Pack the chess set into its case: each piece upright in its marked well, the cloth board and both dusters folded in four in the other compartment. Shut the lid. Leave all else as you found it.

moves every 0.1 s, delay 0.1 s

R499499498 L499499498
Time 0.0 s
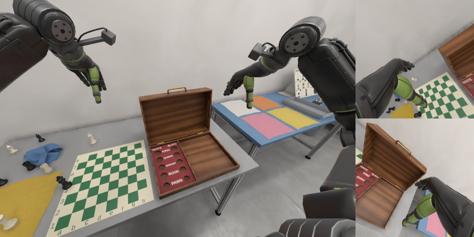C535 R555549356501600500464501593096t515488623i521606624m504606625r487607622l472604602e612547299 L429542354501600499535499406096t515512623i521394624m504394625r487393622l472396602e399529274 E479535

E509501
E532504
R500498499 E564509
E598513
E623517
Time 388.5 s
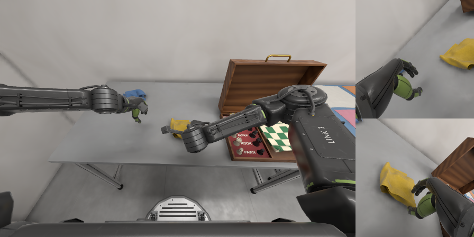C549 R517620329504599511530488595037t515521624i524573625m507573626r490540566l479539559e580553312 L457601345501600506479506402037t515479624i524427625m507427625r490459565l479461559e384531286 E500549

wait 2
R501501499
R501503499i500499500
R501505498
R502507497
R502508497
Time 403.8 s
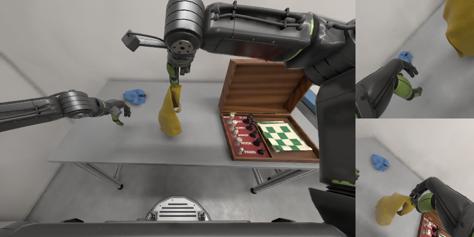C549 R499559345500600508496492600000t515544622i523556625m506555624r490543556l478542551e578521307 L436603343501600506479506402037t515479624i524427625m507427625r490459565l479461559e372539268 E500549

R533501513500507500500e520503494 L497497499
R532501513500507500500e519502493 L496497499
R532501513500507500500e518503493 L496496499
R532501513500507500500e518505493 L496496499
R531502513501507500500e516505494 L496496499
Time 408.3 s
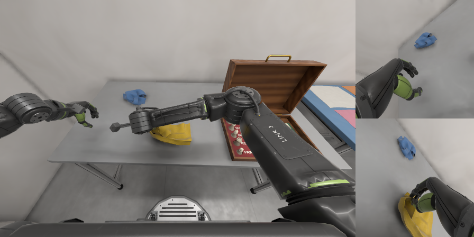C549 R469617339513599510484492598000t515544622i523556625m506555624r490543556l478542551e543561315 L402601339500600506506506400037t515479624i524427625m507427625r490459565l479461559e365550245 E500549

R494511497500498499500e493518496 L496498499500498500500
R496507497e494515496 L497498498
R498503497
R500501499500499500500 L500499499
hold
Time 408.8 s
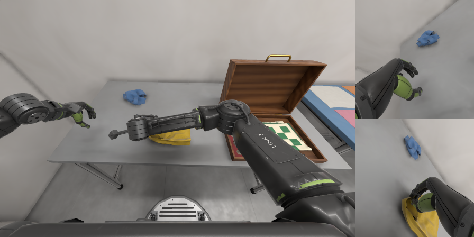C549 R466622338514599510481492598000t515544622i523556625m506555624r490543556l478542551e541568314 L400601338500600506509506401037t515479624i524427625m507427625r490459565l479461559e365550244 E500549

hold
hold
hold
L502498499
hold
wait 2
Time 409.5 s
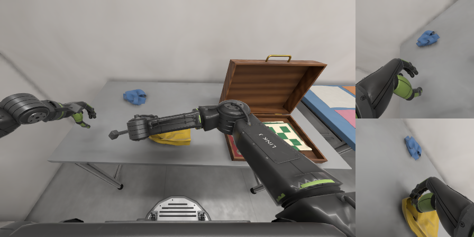C549 R466622338514599510481492598000t515544622i523556625m506555624r490543556l478542551e541568314 L400601338500600506509506401037t515479624i524427625m507427625r490459565l479461559e365550244 E500549

Rt502512495i498491496m500494497r500500501
Rt501503499i499496498m500498499r500499502l500500502
Rt500494502i500502500m500503501r500498505l501497505
Rt500490502i501503500m500505501r500498508l501497507
Rt499490503i501504501
Rt500494501r500500504l500500504
Rt500493500i500506500m500506500r500500502
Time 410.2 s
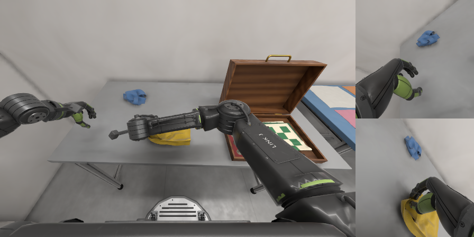C549 R466622338514599510481492598011t515534625i524560626m506560625r490540565l479539559e541568314 L400601338500600506509506401037t515479624i524427625m507427625r490459565l479461559e365550244 E500549

Rm500505500l500500501
hold
Rt500499500
Rt500495500i500506500m500505500
Ri500505500
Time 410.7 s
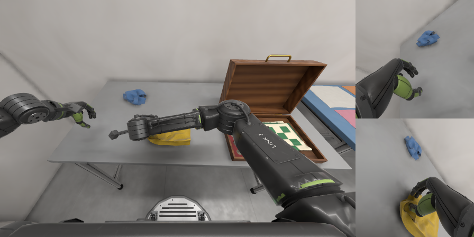C549 R466622338514599510481492598023t515528624i524566625m506566625r490540566l478539560e541568314 L400601338500600506509506401037t515479624i524427625m507427625r490459565l479461559e365550244 E500549

Rm500504500
Rt500498500
Rt500494500i500506500m500506500
hold
hold
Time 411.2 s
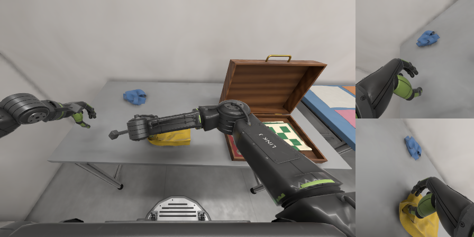C549 R466622338514599510481492598039t515520624i524574625m506574625r490540566l478539560e541568314 L400601338500600506509506401037t515479624i524427625m507427625r490459565l479461559e365550244 E500549

hold
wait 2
R500492499500500502500e501502500 L502499499
R498485499500500504500e502502500 L504499499
R497478499499500505500 L506498499
R498473499499500506500 L508498499
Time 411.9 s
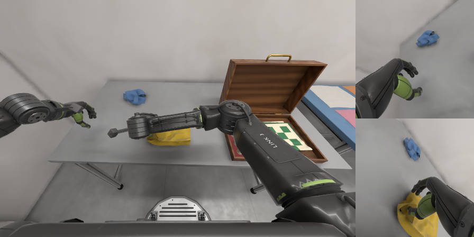C549 R465618338510599510481492598041t515519624i524575625m506575625r490540566l478539560e543567314 L401601338500600506509506401037t515479624i524427625m507427625r490459565l479461559e365550244 E500549

R507476498499501506500 L513499499
R518482497499502504500 L518499499500501501500
R526486497499502503500 L521498499
R529488496500503502500 L522498499500502500500
R530490495500504502500e525495501 L522498499
